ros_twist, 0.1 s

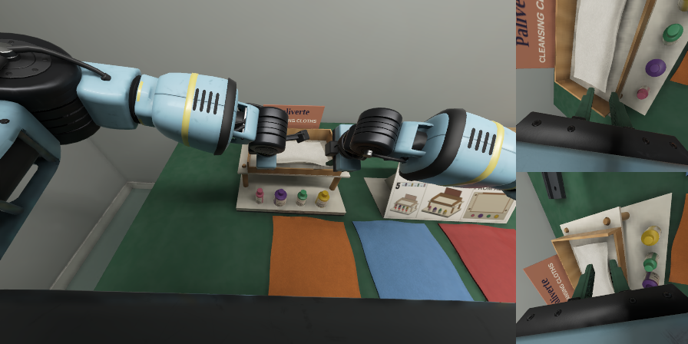R 553 -211 1013, 58 -1 -82, -82 1 -58, 28. L 555 -12 1014, 58 0 -81, -81 1 -58, 28. Base. Camera 161 2 1372, 67 1 -74, 2 -100 0

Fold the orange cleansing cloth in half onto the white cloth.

right_twist: {linear: {x: -0.037, y: -0.005, z: -0.003}, angular: {x: 0.00, y: 0.07, z: -0.01}}
right_gripper: {position: 0.028}
left_twist: {linear: {x: -0.035, y: -0.005, z: -0.010}, angular: {x: 0.00, y: 0.09, z: 0.00}}
left_gripper: {position: 0.028}
cmd_vel: {linear: {x: 0.000, y: 0.000}, angular: {z: 0.00}}
